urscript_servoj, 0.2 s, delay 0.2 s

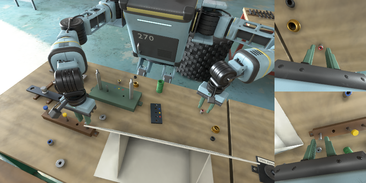R joints 115 12 -91 51 90 -88 39, 651 -120 87, 0 0 -100, 0 -100 0, 26. L joints 123 76 -110 132 81 -79 34, 363 338 46, 1 0 -100, -38 -93 -1, 32. Torso joints 407. Base. Camera 923 186 617, -67 -22 -71, -35 94 4
servoj([2.0023, 0.2066, -1.5839, 0.8871, 1.5645, -1.5355, 0.6764]) # right
rq_move(196) # right
servoj([2.1412, 1.3334, -1.9183, 2.2998, 1.4162, -1.3728, 0.5905]) # left
rq_move(181) # left
set_torso([0.407])
set_base([0.000, 0.000, 0.0000])

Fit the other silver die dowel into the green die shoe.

servoj([1.9744, 0.2016, -1.6215, 0.8787, 1.5708, -1.4851, 0.6731]) # right
